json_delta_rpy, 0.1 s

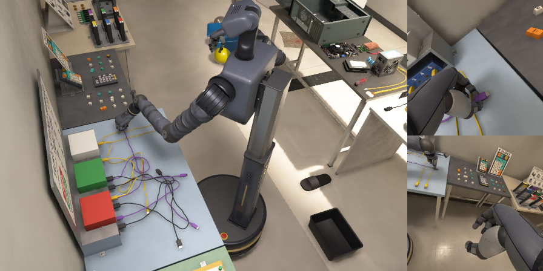R 366 -398 295, -9 18 -98, 90 43 0, 16, tips 15 25 125, 15 69 126, 7 43 74, -10 40 66, -22 39 60. L 619 175 15, 7 -4 -100, -63 -78 -1, 2, tips 15 -35 124, 15 -61 126, 6 -44 74, -10 -41 65, -21 -39 59. Base. Camera -358 1142 1423, 30 -61 -74, -87 -49 5

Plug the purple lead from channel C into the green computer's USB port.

{"right": {"grip": 0.16}, "left": {"grip": 0.00, "thumb": {"thumb_x": 0.1, "thumb_y": -4.0, "thumb_z": -2.5}, "index": {"index_x": 0.3, "index_y": 2.5, "index_z": -1.8}, "little": {"little_x": 1.0, "little_y": 0.0, "little_z": -1.4}}}
